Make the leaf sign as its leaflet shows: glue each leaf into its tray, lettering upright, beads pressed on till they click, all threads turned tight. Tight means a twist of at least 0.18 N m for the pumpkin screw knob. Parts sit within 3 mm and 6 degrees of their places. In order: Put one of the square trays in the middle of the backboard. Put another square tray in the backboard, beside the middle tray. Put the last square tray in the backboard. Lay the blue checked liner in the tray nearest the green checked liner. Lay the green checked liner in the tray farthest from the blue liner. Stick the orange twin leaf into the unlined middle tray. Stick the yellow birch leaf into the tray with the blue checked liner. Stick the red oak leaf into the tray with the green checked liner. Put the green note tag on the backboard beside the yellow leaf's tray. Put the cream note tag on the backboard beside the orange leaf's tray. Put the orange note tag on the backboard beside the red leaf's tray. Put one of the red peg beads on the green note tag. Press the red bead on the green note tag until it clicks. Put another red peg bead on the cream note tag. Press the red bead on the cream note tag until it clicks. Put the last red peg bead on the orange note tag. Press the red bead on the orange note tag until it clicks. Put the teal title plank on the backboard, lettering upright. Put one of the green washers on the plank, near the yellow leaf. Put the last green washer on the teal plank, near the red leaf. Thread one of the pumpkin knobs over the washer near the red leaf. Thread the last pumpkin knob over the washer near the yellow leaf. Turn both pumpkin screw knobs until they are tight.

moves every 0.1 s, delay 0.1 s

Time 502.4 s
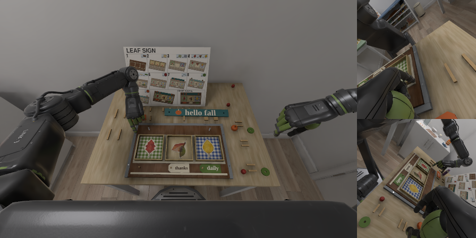C555 R590604306500600500400500501018t515523624i516570626m506543574r490540566l479539559e634550242 L447642343500600498484502599066t515508624i515398625m507457574r490460566l478461559e413578310 E500556

B529501500
B519500500
hold
hold
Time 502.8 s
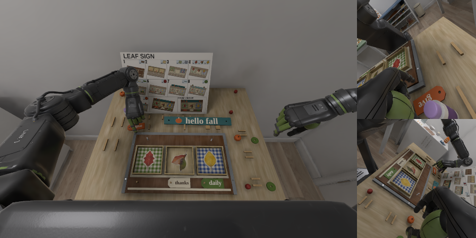C556 R590605304500600499400500501018t515523624i516570626m506543574r490540566l479539559e634550234 L447643340500600497484503599066t515508624i515398625m507457574r490460566l478461559e413578302 E500556

hold
hold
hold
hold
